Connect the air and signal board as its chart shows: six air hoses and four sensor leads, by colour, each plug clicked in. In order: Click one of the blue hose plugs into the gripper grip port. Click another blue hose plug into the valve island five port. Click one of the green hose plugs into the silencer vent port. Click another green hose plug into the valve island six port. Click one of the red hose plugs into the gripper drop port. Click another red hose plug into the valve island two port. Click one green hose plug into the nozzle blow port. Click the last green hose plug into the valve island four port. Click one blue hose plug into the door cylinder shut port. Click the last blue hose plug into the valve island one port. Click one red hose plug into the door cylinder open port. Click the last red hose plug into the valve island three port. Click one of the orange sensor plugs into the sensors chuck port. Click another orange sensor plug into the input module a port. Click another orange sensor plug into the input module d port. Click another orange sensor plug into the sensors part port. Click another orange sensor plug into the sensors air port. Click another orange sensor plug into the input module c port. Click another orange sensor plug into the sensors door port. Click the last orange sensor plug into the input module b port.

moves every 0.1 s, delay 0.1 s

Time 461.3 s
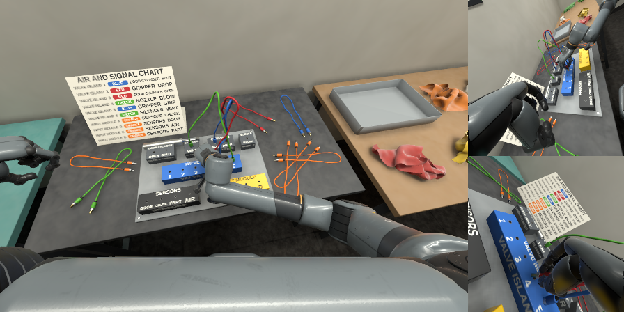C557 R473657345508596526439484577005t516535623i524555624m506560625r487552621e566613278 L380603307500600500435500424010t517472608i526435610m506456574r487460567e383534208 E500557

Ri499487494
hold
hold
hold
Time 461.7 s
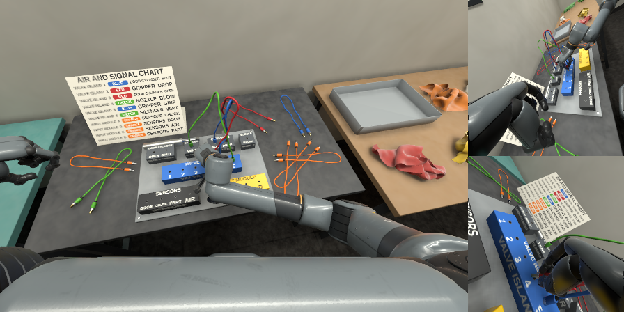C557 R473657345508596527439484577005t516535623i524554624m506559625r487552621e566613278 L380603307500600500435500424010t517472608i526435610m506456574r487460567e383534208 E500557

hold
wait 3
R493496493503497494500 L496500522e489487524
R485492486506494490500 L492500544
R480490486507493489500t505526489m500488494e485496510 L490501553
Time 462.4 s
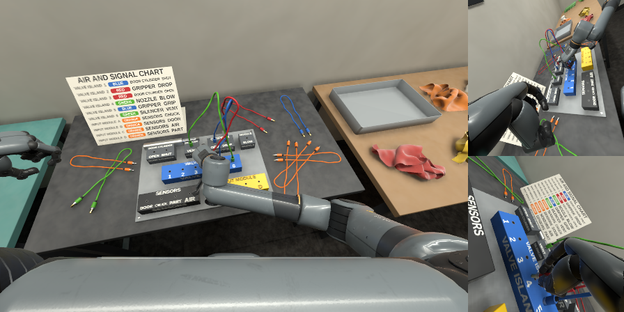C557 R470656344513595530435485575005t516535623i524554624m506559625r487552621e565613279 L379603314500600500435500424010t517472608i526435610m506456574r487460567e381532213 E500557

R479491487508493488500t505524490i499489495e483496511 L490501553
R479492487509493488500t505527488i499488495m500487493e480496509 L492500547
R478493488508493489500t504526489e478496508 L494498537
R477494491509493490500t504523490i499490496m500488494
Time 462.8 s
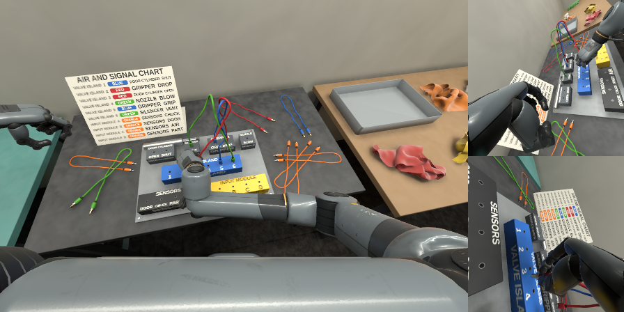C557 R462652338525587543425489566004t517535623i524553624m506559625r487552621e558611282 L375603334500600499435500424010t517472608i526435610m506456574r487460567e374528234 E500557

R476497494509493491500 L501500495
R475501495508494492500 L504500471
R475503496507495494500 L507499454
R480506497504496496500t503525489i499489495m500487493 L509499448
